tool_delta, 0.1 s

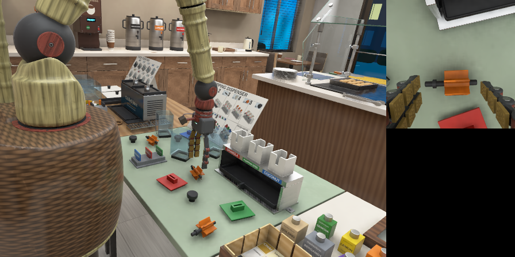R 62 501 973, 0 100 0, 40 0 -91, 86. Base. Camera 1337, 3 36 93, 100 -8 0

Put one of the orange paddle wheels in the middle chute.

R500500500500500500526 B500500500
